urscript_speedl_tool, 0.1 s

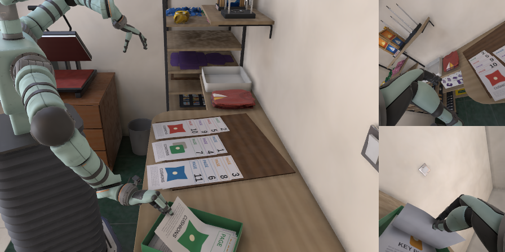R -55 631 615, 74 63 -25, 50 -76 -42, 0, tips 12 32 106, 14 42 105, 6 37 58. L -240 357 1329, 0 100 0, -84 0 -54, 81, tips 13 10 103, 18 -89 104, 3 -90 105. Base. Camera 722, 0 49 87, 100 0 0

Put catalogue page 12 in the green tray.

speedl(in_tool([-0.021, -0.074, 0.058, 0.28, -0.06, -0.04]), a=5) # right
rq_move(255) # right
set_thumb([0.000, 0.000, 0.000]) # right
set_index([0.000, 0.000, 0.000]) # right
set_middle([0.000, 0.000, 0.000]) # right
speedl(in_tool([0.000, 0.000, 0.000, 0.00, 0.00, 0.00]), a=5) # left
rq_move(0) # left
set_thumb([0.000, 0.000, 0.000]) # left
set_index([0.000, 0.000, 0.000]) # left
set_middle([0.000, 0.000, 0.000]) # left
set_base([0.000, 0.000, 0.00])
